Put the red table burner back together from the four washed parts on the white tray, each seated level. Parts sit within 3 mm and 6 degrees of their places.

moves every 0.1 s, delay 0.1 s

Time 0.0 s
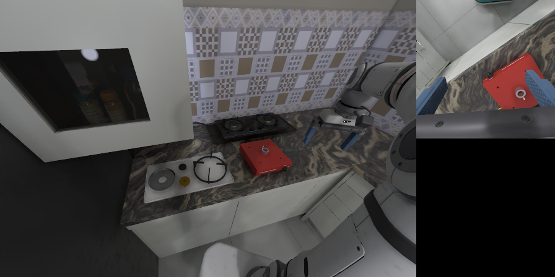C539 R606587350500600500404500527110e555520271

hold
R500501500
R500505500e500505500
R500511500e500512500
R500516500e500518500
R500520500e500520500
R500524500e500521500
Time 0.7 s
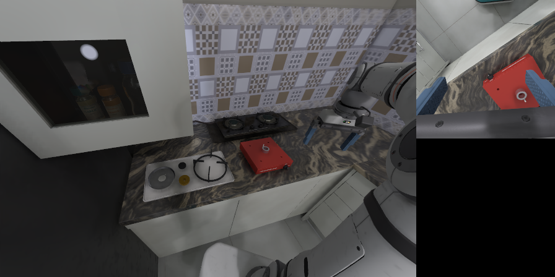C539 R606587350500600500404500527110e555521271

R500526500e500521500
R500525500e500521500
R500522500e500521500
R500521500e500521500
R500519500e500521500
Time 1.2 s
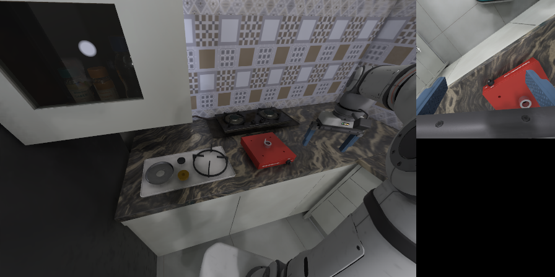C539 R606589350500600500404500527110e556522271

R500520500e500521500
R500521500e500521500
R500520500e500521500
R500520500e500521500
R500521499e500521500
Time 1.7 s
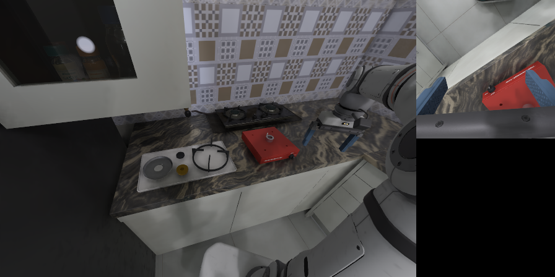C539 R606589350500600500404500527110e556522271

R500521499e500521500
R500521500e500521500
R500520500e500521500
R500520500e500521500
R500520500e500521500
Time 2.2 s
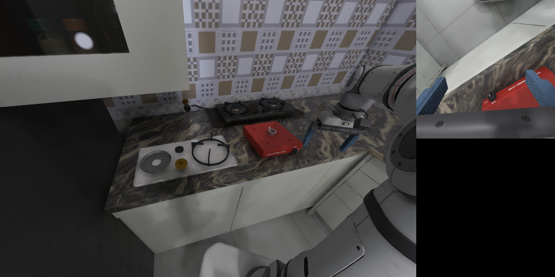C539 R606589350500600500404500527110e556522271

R500520500e500521500
R500520500e500521500
R500518500e500521500
R500513500e500519500
R500507500e500512500
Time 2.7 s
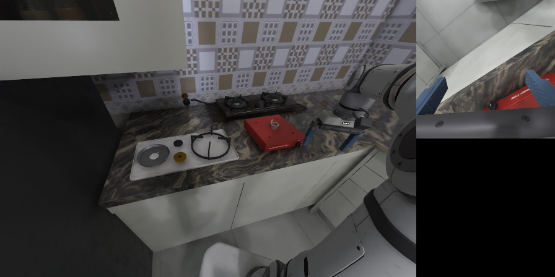C539 R606588350500600500404500527110e555521271

hold
hold
R489502500500500500460
R477503500500501501460
R462503500501503501460
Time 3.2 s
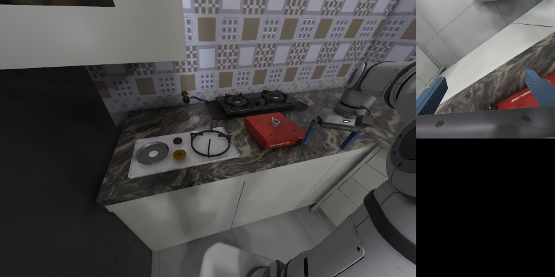C539 R603587350500600500404500528110e554520269

R452503501501504502460
R445504501501506504460
R444505501501507505460
R443504501502508505460
R442503501502508505460
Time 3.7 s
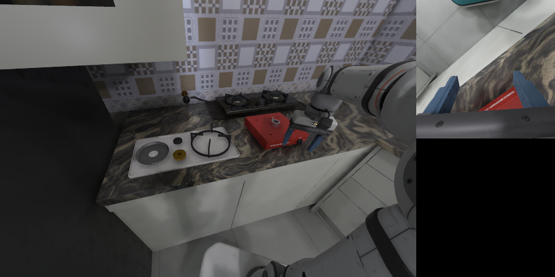C539 R576589350495600502407495537066e547519260

R442504501502508506460
R442504501502508506461
R442504501503508505500
R442503501503508505500
R442503502503508505500
